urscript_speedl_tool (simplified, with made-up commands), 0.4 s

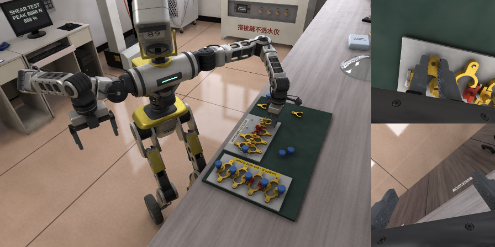R -341 584 669, 0 100 0, 87 0 49, 110. L 353 831 989, 0 100 0, -53 0 -85, 15. Base. Camera 881, -5 63 78, 100 8 0

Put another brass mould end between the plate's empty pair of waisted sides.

right: speedl(in_tool([0.000, 0.000, 0.000, 0.00, 0.00, 0.00]), a=5)
right: rq_move(0)
left: speedl(in_tool([0.004, 0.000, 0.014, 0.00, 0.00, 0.00]), a=5)
left: rq_move(255)
set_base([0.000, 0.000, 0.000])
